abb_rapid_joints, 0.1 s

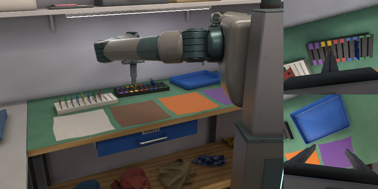R joints 91 8 -83 74 -91 97 -114, 668 29 160, 0 0 -100, 0 -100 0, 128. L joints 76 61 -76 83 83 -92 41, 634 508 64, 0 0 -100, 34 -94 0, 1. Torso joints 653. Base. Camera -877 389 534, 94 5 -34, 4 -100 -4
T_ROB_R: MoveAbsJ [90.8,7.8,-82.7,73.9,-91.4,97.4,-113.9], vmax, fine, tool0;
T_ROB_R: g_MoveTo 128.0;
T_ROB_L: MoveAbsJ [76.4,60.5,-75.5,82.7,82.7,-91.5,40.9], vmax, fine, tool0;
T_ROB_L: g_MoveTo 0.5;
Set_torso [653.0];
Set_base [0.0,0.0,0.0];

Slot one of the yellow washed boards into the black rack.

T_ROB_L: MoveAbsJ [76.4,60.5,-75.5,82.5,82.7,-91.5,40.8], vmax, fine, tool0;
T_ROB_L: g_MoveTo 19.5;
